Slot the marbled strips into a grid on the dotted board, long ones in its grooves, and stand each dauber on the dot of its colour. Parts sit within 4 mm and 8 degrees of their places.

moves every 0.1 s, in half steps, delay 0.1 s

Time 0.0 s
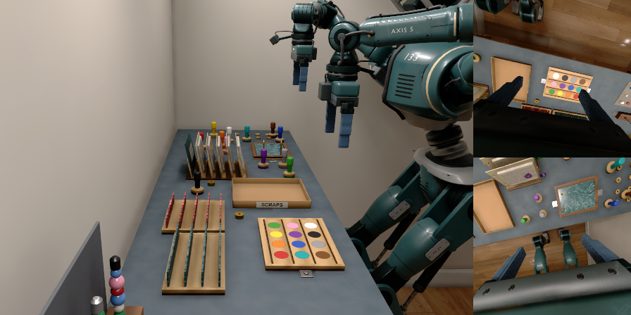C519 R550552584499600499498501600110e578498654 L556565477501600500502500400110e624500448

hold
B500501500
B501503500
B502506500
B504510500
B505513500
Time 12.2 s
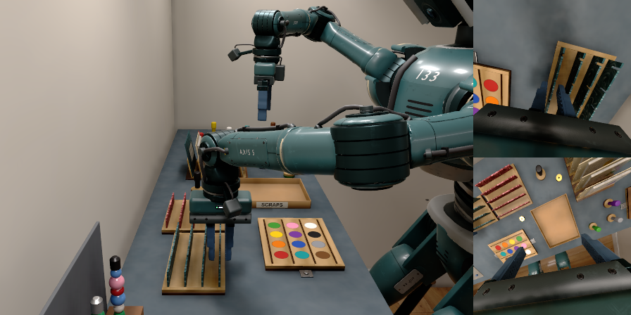C519 R518559513500600500516500599110e558505576 L493611429500600500400500498020e539537371

L500500500500500500480
hold
hold
hold
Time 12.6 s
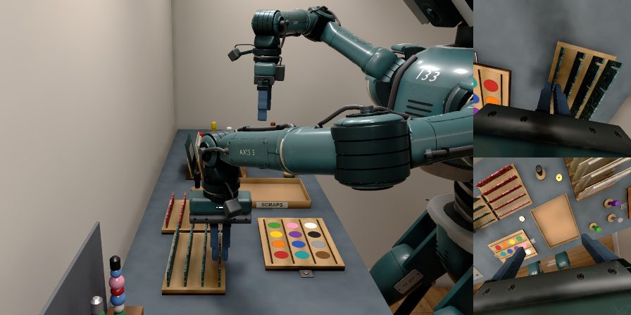C519 R518559513500600500516500599110e558505576 L493611429500600500400500498003e539537371

hold
hold
Re502500500 L500466500e502476498
L507436505
L536440525
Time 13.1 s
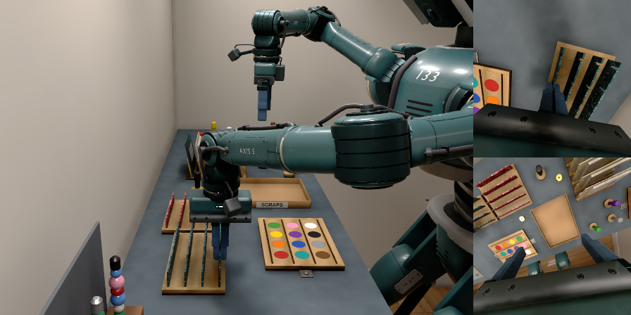C519 R518559513500600500516500599110e559505576 L493606429500600500400500498002e539533370

L568466548502500500500
L584486558504500499500
L587496561506500499500e497492507
L582510558e492500513
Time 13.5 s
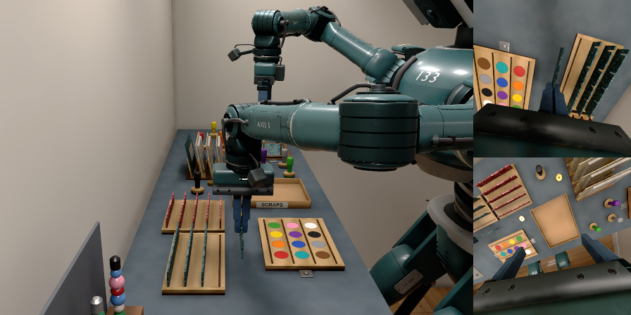C519 R518559513500600500516500599110e559505576 L506600437499600501400500498002e539531370

L568522548504500499500e491504518
L539532528e492516513
L512534510e495518507
L502524500
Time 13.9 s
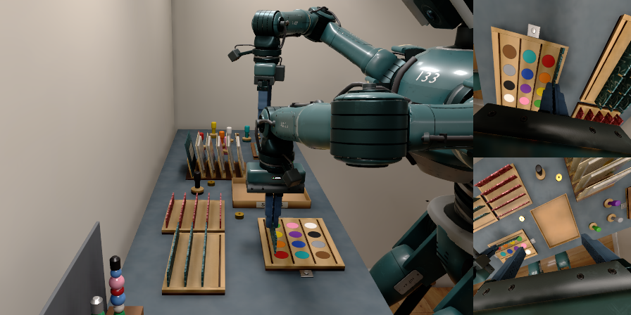C519 R518559513500600500516500599110e559505576 L520604447499600504400500498002e538532373

hold
hold
hold
L493506505500502500500
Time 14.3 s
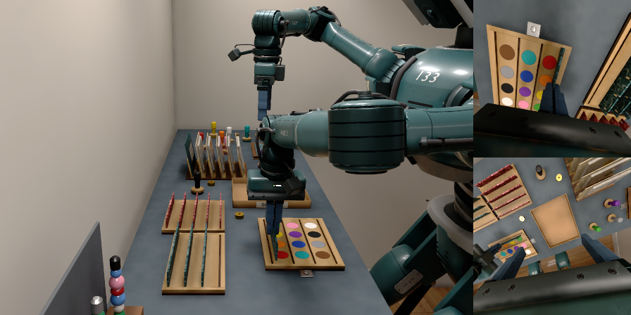C519 R518559513500600500516500599110e559505576 L520607447500600504400500498002e537533373

L489510510
L493512509
L497510505
hold
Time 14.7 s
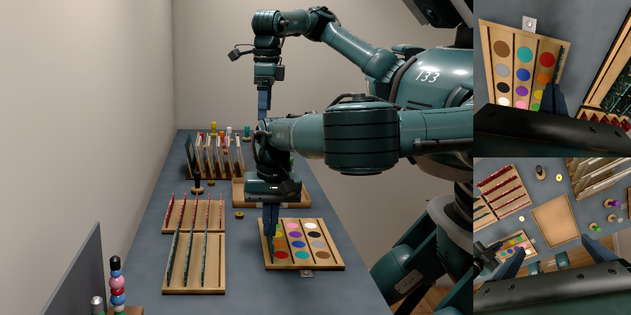C519 R518559513500600500516500599110e559505576 L519609448500600504400500499002e537534375

L498502498
L496500499
L494500499
L495502497
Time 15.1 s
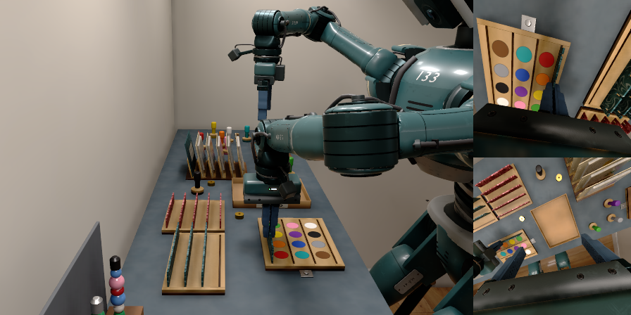C519 R518559513500600500516500599110e559505576 L518609448501600504400501498002e536535375

L497502494
L499504494496502503500
L499506494494500503500
L500508498494500501500
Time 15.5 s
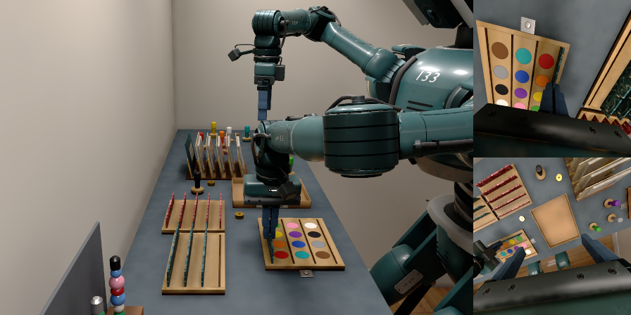C519 R518559513500600500516500599110e559505576 L518610448500600503400500499002e536535375

L498508500496500501500
hold
hold
hold
L500500500500500500518
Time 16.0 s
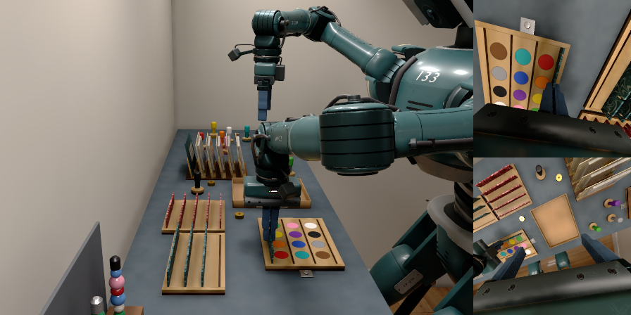C519 R518559513500600500516500599110e559505576 L518611448500600501400500499002e536535377

hold
hold
hold
hold
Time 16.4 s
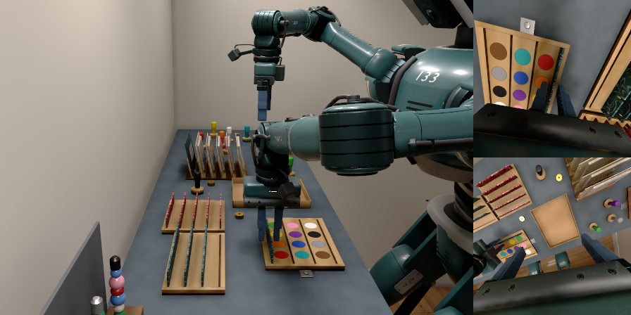C519 R518559513500600500516500599110e559505576 L518611448500600500400500499020e536535377

hold
L496470499
L487442494
L458452474
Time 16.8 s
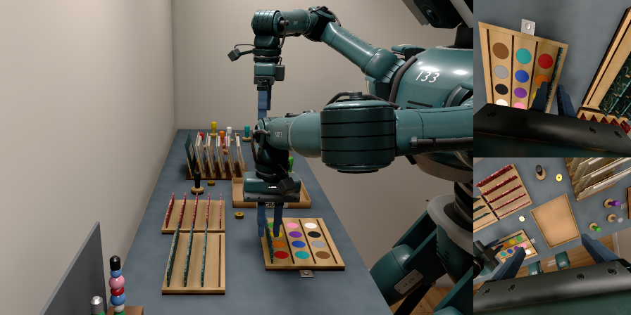C519 R518559513500600500516500599110e559505576 L518606447500600501400500499020e536534376

L428480455
L413498447e505498491
L411504447
L415504449498500500500
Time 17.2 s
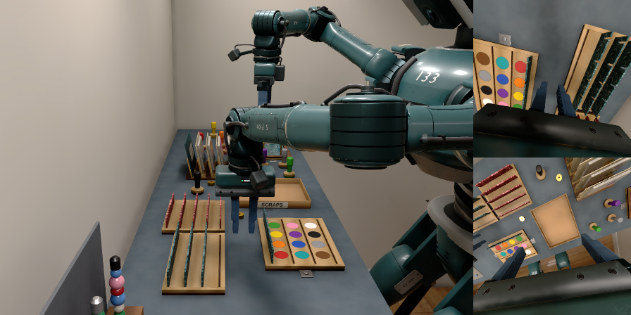C519 R518559513500600500516500599110e559505576 L500602437500600501400500499020e538532373

L424506453
L442504467
L462502478
L480502489
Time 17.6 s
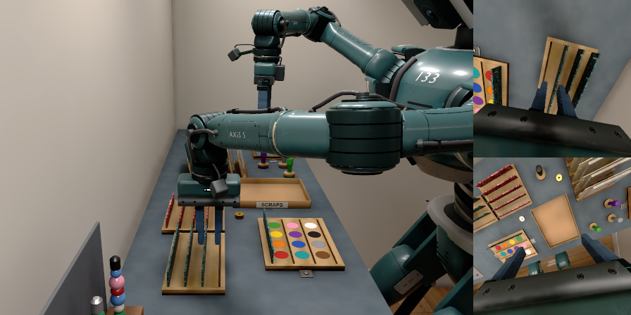C519 R518559513500600500516500599110e559505576 L487603429501600500400501499020e537534374

hold
hold
hold
L502516500
L502532500
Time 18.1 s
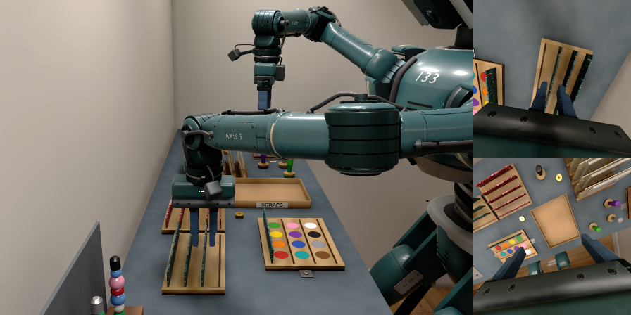C519 R518559513500600500516500599110e559505576 L486604429500600500400500499020e537535375

L500538500e497514505
L500532500e497510505
L500520500e497506505
hold
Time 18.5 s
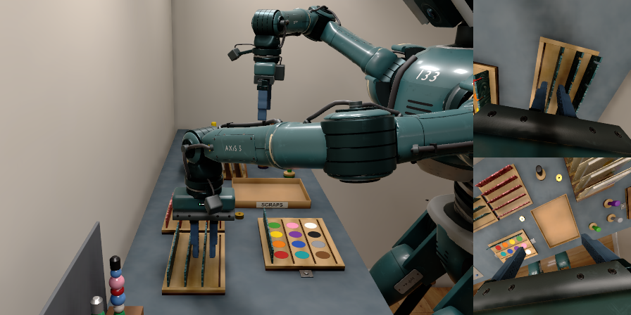C519 R518559513500600500516500599110e559505576 L486611428500600500400500499020e536538376

hold
L500498500500500500480
hold
hold
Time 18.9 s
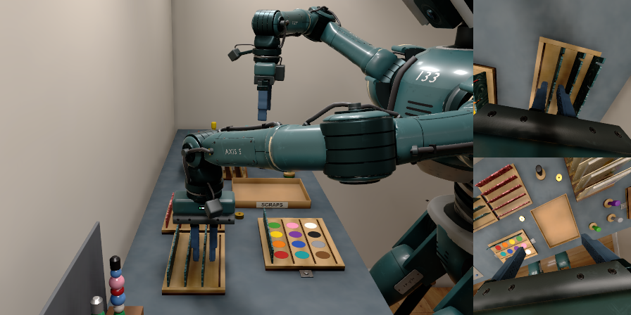C519 R518559513500600500516500599110e559505576 L486611428500600500400500499015e536537376

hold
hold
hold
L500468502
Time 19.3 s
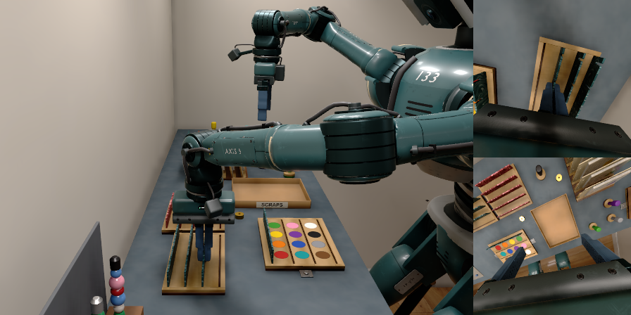C519 R518559513500600500516500599110e559505576 L486611428500600500400500499002e536537376

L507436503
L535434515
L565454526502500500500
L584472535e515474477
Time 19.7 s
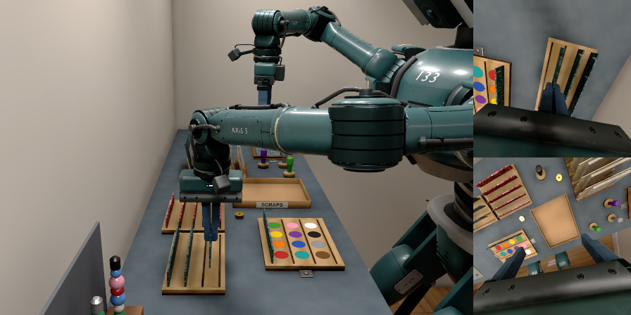C519 R518559513500600500516500599110e559505576 L491600431500600500400500499003e537533374

L593482538504500499500
L596488542
L594490542504500499500
L596494542
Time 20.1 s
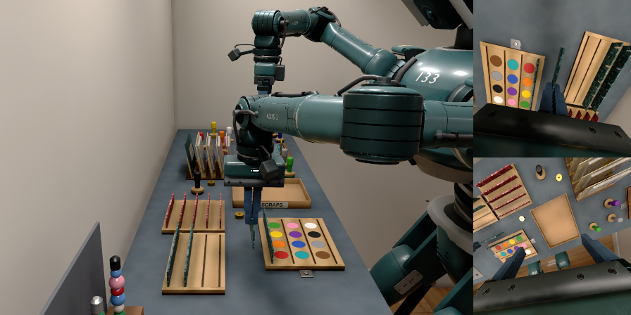C519 R518559513500600500516500599110e559505576 L511596439499600502400499499002e540529369

L591502538504500499500e497492507
L571526529
L548548521
L524552510
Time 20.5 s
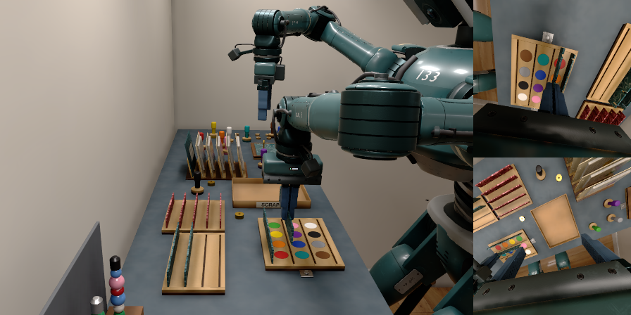C519 R518558513500600500516500599110e559505576 L528599446499600504400499499002e539528370

L507540503
L500522500
hold
hold
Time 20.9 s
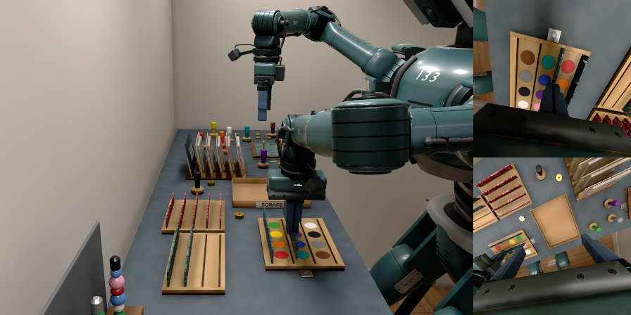C519 R518559513500600500516500599110e559505576 L530606447500600504400500499002e538533372

hold
L497508505
L493514509
L495514509
L499510504
L498506500
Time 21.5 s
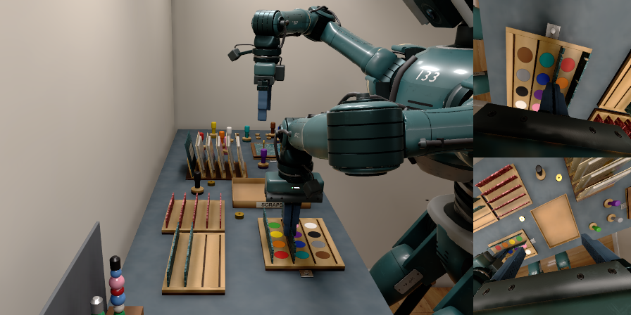C519 R518559513500600500516500599110e559505576 L529608448500600504400500499002e537534374

hold
L496502499
hold
L497502496500500500500
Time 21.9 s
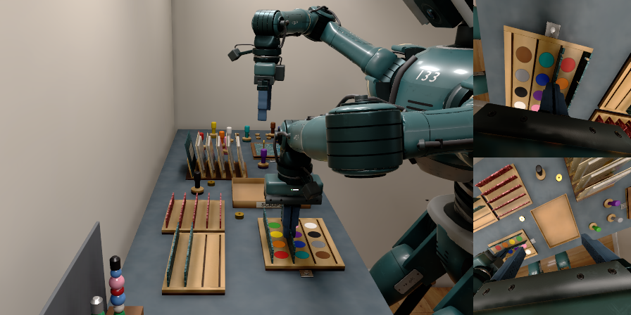C519 R518559513500600500516500599110e559505576 L529609448500600504400500498002e537535374

L499502494
L499504494498500500500
L499506496496500501500
L500506500494500501500
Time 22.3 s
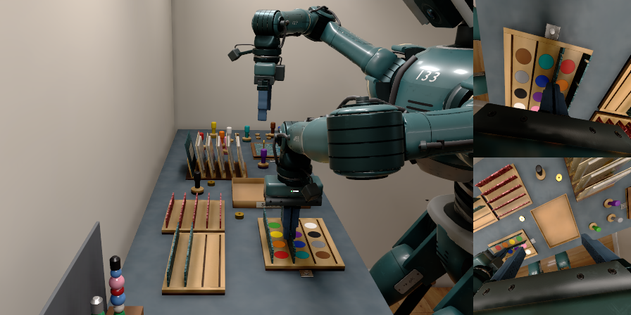C519 R518559513500600500516500599110e559505576 L529610448500600504400500498002e537535374

L500508500
hold
L500502500
hold
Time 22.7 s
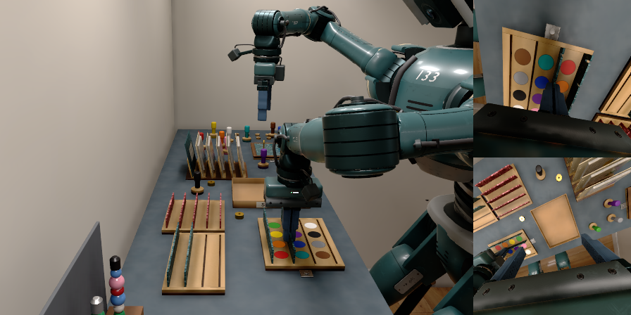C519 R518559513500600500516500599110e559505576 L529611448500600501400500498002e537535375

hold
L500500500500500500518
hold
hold
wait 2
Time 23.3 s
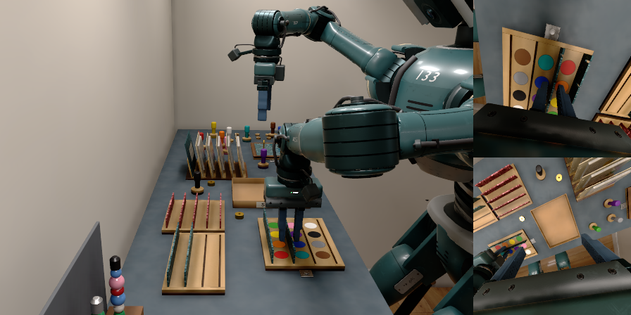C519 R518559513500600500516500599110e559505576 L529611448500600501400500498020e536535375

hold
hold
hold
hold
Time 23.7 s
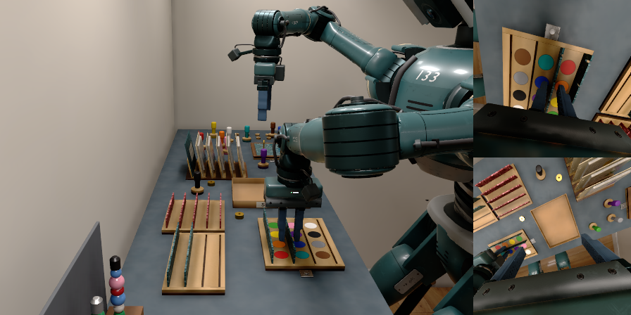C519 R518559513500600500516500599110e559505576 L529611448500600501400500498020e537535375

hold
hold
L500470500
L493444497
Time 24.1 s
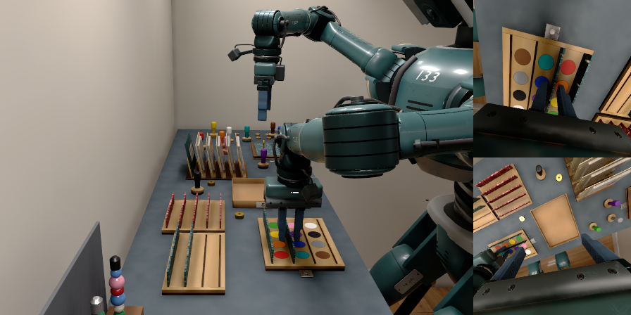C519 R518559513500600500516500599110e559505576 L529611448500600501400500498020e537535375

L461452486e507468493
L429476473
L414492465498500498500
L411500463
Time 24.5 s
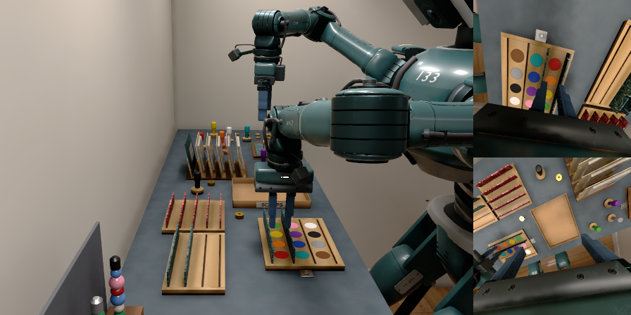C519 R518559513500600500516500599110e559505576 L519602444500600501400500498020e538530372

L412504465
L410504466
L412504465e494506511
L412504465e491506518
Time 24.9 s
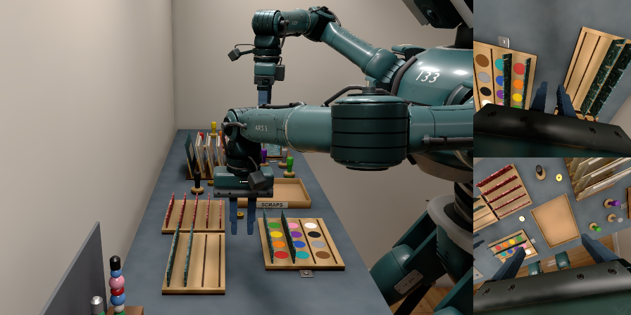C519 R518559513500600500516500599110e559505576 L502602437501600500400501499020e538532373

Re498506502 L416504467e490506524
L427504471
L444502480
L463502486
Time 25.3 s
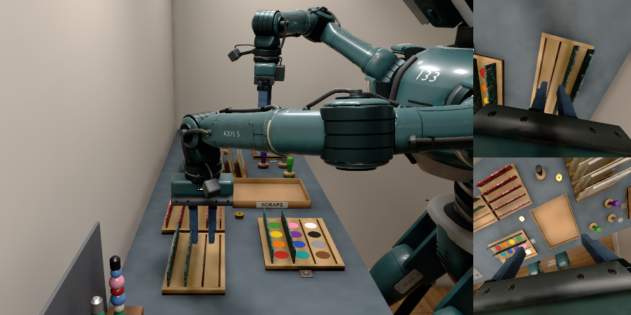C519 R518559513500600500517500599110e558506576 L484603430501600500400501499020e535534378

L481500493
hold
hold
hold
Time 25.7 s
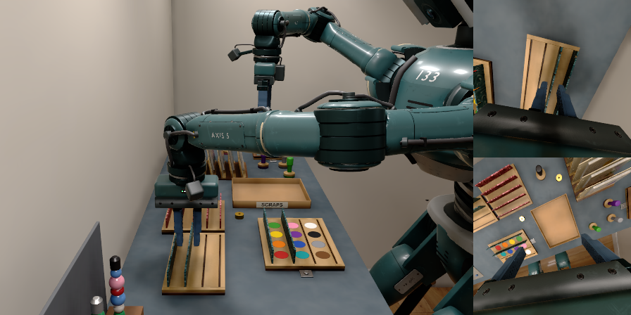C519 R518559513500600500516500599110e558505576 L479603428501600500400501499020e534535380

L500518500
L500534498498500500500
L500540498
L500532500
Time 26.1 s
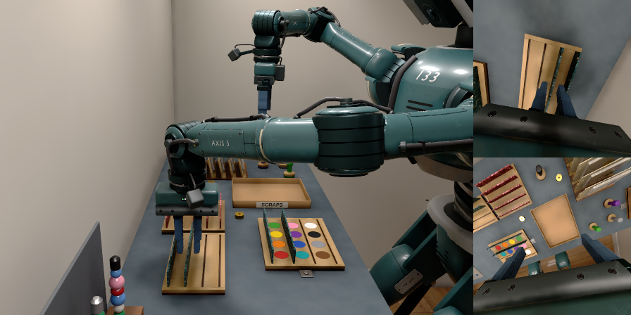C519 R518559513500600500516500599110e558505576 L478608428500600499400500499020e534537380

L500520500
L500506500
hold
L500500500500498500480
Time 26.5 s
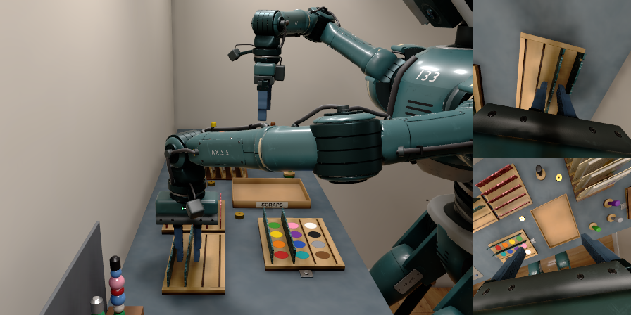C519 R518559513500600500516500599110e558505576 L479612428500600499400500499020e534539381

hold
L500500502500500500500
hold
hold
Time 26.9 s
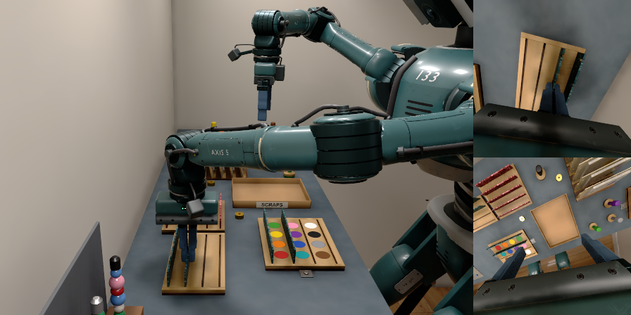C519 R518559513500600500516500599110e558505576 L478612428500600499400500498003e534539381

hold
L500464500
L509430503e504462489
L540432512e512456474
L576458522502500500500e520464460
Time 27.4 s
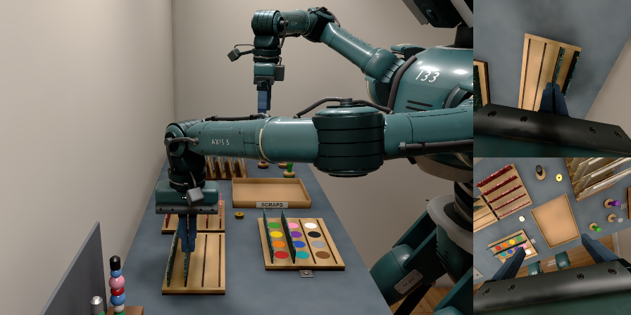C519 R518559513500600500516500599110e558506576 L480602429500600499400500498002e535533378

L598476529
L604486532
L607490534504500499500
L607492534
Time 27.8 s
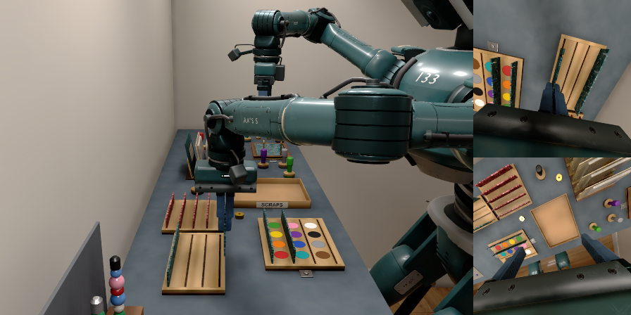C519 R518559513500600500516500599110e558506576 L501597435499600500400499498002e540529370

L607492534e510486484
L607492534502500498500e504482497
L607492534504500497500
L602498533
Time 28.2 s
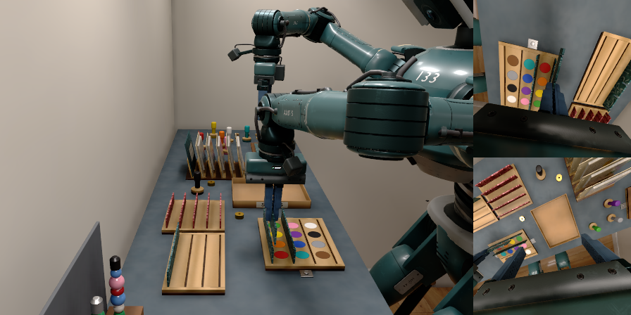C519 R518558513500600500516500599110e558506576 L521595441499600502400499498002e541527368

L583524527
L560552519
L530556509
L509544503502500500500
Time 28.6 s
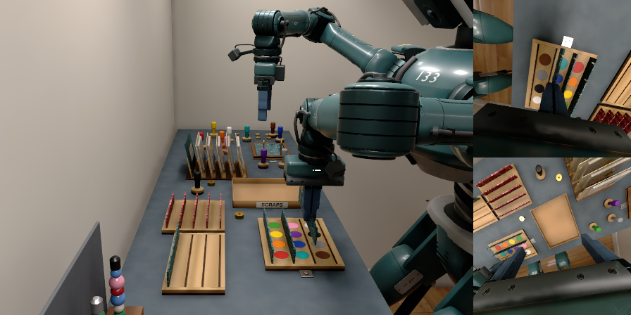C519 R518559513500600500516500599110e558506576 L539600447500600503400500498002e539529371

L500524502
L500508500
hold
hold
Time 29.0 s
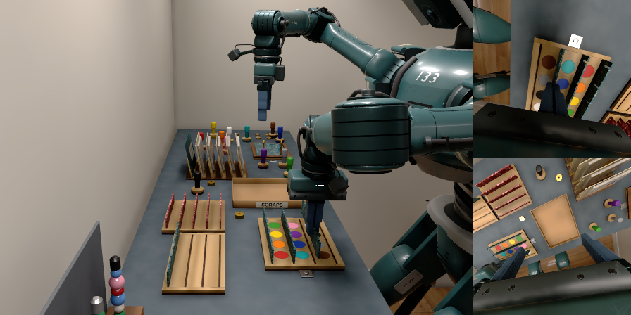C519 R518559513500600500516500599110e558506576 L541606447500600504400500498002e538533372

L495510505498500500500
L493520509496500499500
L495518507496500499500
L497510505
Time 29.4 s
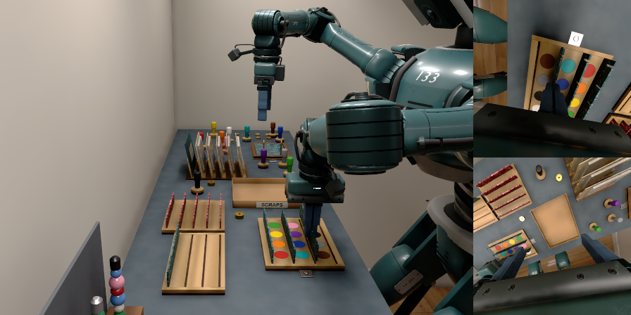C519 R518559513500600500516500599110e558506576 L540609448501600502400501498002e537534374

L498504500
L496502501
L496502499
L496502499
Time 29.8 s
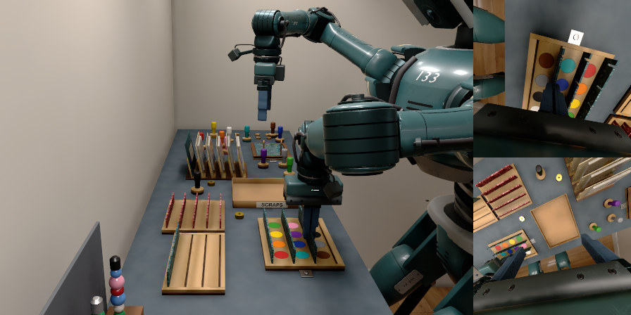C519 R518559513500600500516500599110e558506576 L539610449501600501400501498002e537535375

L497502496
L497502494
L499504494496500503500e498492502
L499506496494500503500
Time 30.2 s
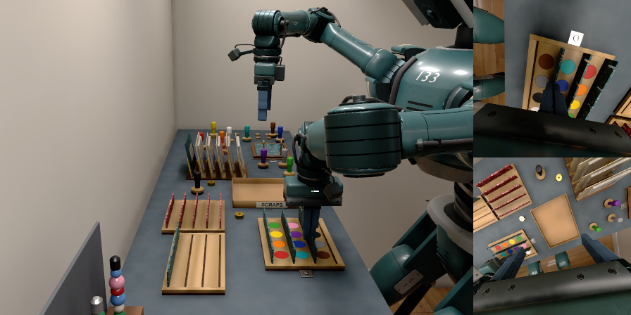C519 R518559513500600500516500599110e558506576 L539610448501600502400501498002e537535375

L500506500494500501500
L500508500
L500506500498500500500
hold
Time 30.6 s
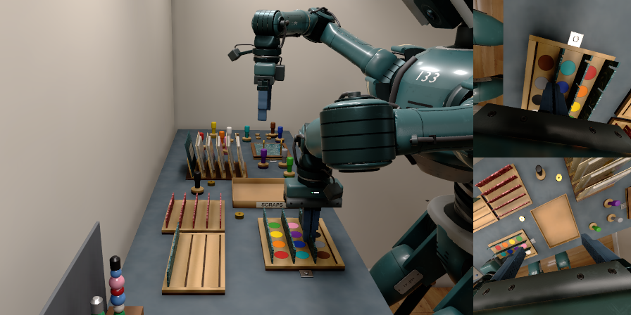C519 R518559513500600500516500599110e558506576 L539611448500600499400500498002e536534377

hold
L500502500498500500518
hold
hold
L500500500
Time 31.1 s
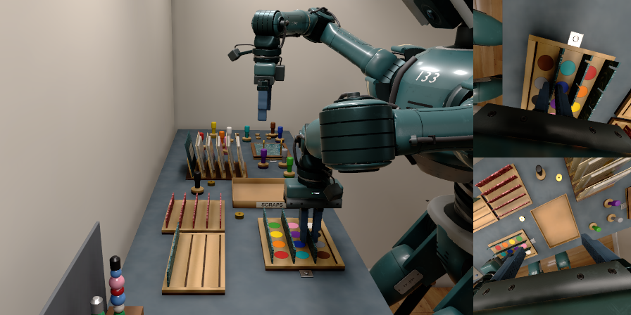C519 R518559513500600500516500599110e558506576 L539612448500600498400500498017e536534377

hold
hold
L498466500
L490438498
L455448487
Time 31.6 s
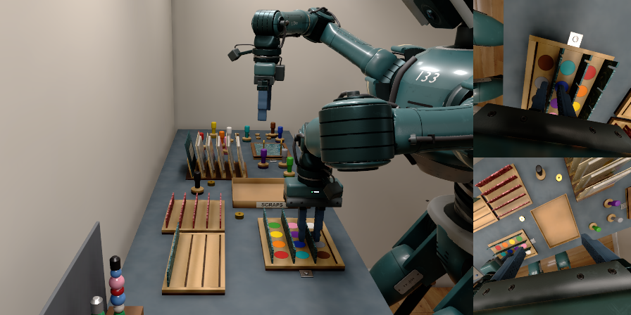C519 R518559513500600500516500599110e558506576 L539607448500600498400500498020e536531376

L421476476
L404494470e509494482
L400500469
L398502469
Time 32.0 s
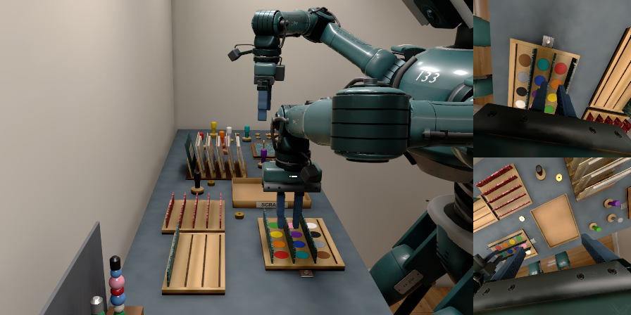C519 R518559513500600500516500599110e558506576 L522602443500600498400500498020e538529372

L400504471502500500500
L400504471
L400504471e491506518
L400504471e486504528
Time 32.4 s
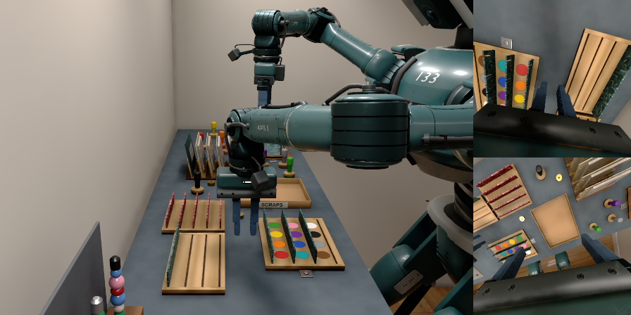C519 R518559513500600500516500599110e558506576 L503603437501600499400501498020e538532373

L400504471
L407504472
L415502475500500502500
L434502482
